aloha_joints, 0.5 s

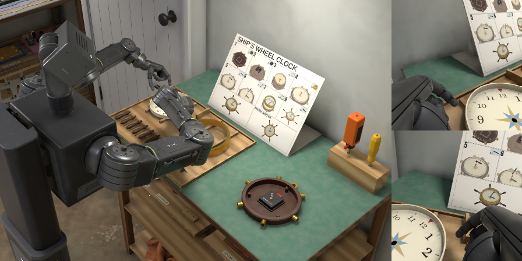R joints 69 0 -85 74 27 -67 109, 588 153 859, 14 45 -88, 96 -29 0, 40, tips 12 4 105, 13 75 106, 5 37 62, -8 34 56, -18 33 50. L joints 64 33 -39 21 102 -75 -34, 643 336 857, -19 -61 -77, -96 29 0, 41, tips 13 -3 105, 13 -76 105, 6 -37 62, -9 -33 55, -18 -33 50. Torso joints 680. Base. Camera -446 -1074 2054, 52 58 -63, 74 -67 -1
[1.125, 0.584, -0.675, 0.369, 1.780, -1.301, -0.590, 0.50, 0.013, -0.003, 0.105, 0.013, -0.076, 0.105, 0.006, -0.037, 0.062, -0.009, -0.033, 0.055, -0.018, -0.033, 0.050, 1.197, 0.000, -1.491, 1.295, 0.467, -1.167, 1.906, 0.50, 0.012, 0.004, 0.105, 0.013, 0.075, 0.106, 0.005, 0.037, 0.062, -0.008, 0.034, 0.056, -0.018, 0.033, 0.050, 0.680, 0.000, 0.000, 0.000]

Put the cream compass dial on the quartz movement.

[1.073, 0.570, -0.658, 0.383, 1.783, -1.265, -0.610, 0.51, 0.013, -0.002, 0.104, 0.013, -0.076, 0.105, 0.006, -0.037, 0.062, -0.009, -0.034, 0.055, -0.018, -0.033, 0.050, 1.158, -0.052, -1.506, 1.196, 0.429, -1.110, 1.909, 0.50, 0.012, 0.003, 0.105, 0.013, 0.075, 0.106, 0.005, 0.037, 0.063, -0.008, 0.034, 0.056, -0.018, 0.033, 0.051, 0.680, 0.000, 0.000, 0.000]
